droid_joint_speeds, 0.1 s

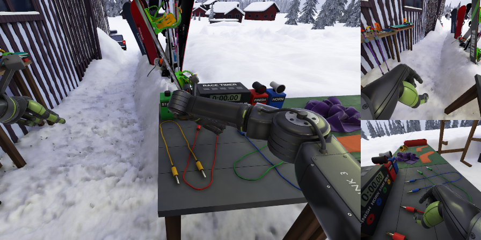R joints 95 13 -99 62 -128 111 -11, 647 -209 848, 59 -24 -77, -40 -92 -1, 18, tips 15 24 124, 15 70 125, 6 44 74, -10 40 66, -22 39 60. L joints 66 56 -36 105 49 -84 91, 587 309 949, 46 -46 -76, -71 -71 0, 17, tips 15 -24 124, 15 -69 126, 6 -43 75, -10 -40 66, -22 -39 60. Torso joints 229. Base. Camera 111 -9 1220, 84 -10 -54, -11 -99 0

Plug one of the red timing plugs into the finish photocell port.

[-0.09, -0.09, -0.08, -0.44, -0.08, -0.30, -0.21, 0.82, 0.000, 0.000, 0.000, 0.000, 0.000, 0.000, 0.000, 0.000, 0.000, 0.000, 0.000, 0.000, 0.000, 0.000, 0.000, 0.00, -0.01, 0.00, -0.01, 0.00, 0.00, 0.00, 0.82, 0.000, 0.000, 0.000, 0.000, 0.000, 0.000, 0.000, 0.000, 0.000, 0.000, 0.000, 0.000, 0.000, 0.000, 0.000, 0.000, 0.000, 0.000, 0.00]
